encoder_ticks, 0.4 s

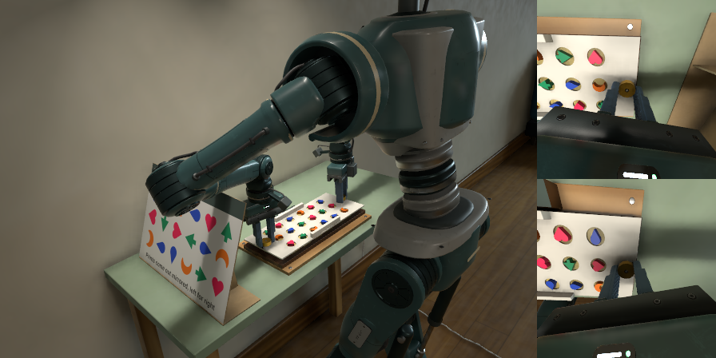R joints 75 41 -120 118 -122 63 -108, 313 -162 54, 0 -1 -100, 27 -96 1, 25. L joints 51 46 -90 117 52 -78 62, 323 162 58, 1 0 -100, 22 97 0, 26. Torso joints 459. Base. Camera -374 764 628, 68 -62 -40, -70 -71 -9
2903,2516,684,3387,663,2759,822,25,2632,2572,1023,3376,2643,1162,2752,26,459,0,0,2048

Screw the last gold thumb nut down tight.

2812,2549,794,3387,637,2822,1346,13,2691,2570,949,3374,2663,1198,2334,12,459,0,0,2048
